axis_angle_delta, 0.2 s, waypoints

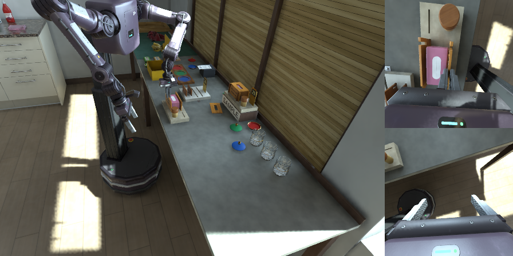R 300 -458 1004, 34 11 -93, 31 -95 0, 110. L 344 0 909, 3 -5 -100, -86 -51 0, 5. Base. Camera 723 -1300 1691, -12 78 -61, 98 20 6

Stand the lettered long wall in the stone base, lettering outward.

right position: 0.0 0.0 0.0
left position: 0.0 0.0 -0.3; rotation: 0.88 0.47 0.00 1.4; gripper: 0.0
base: 0.0 0.0 0.0
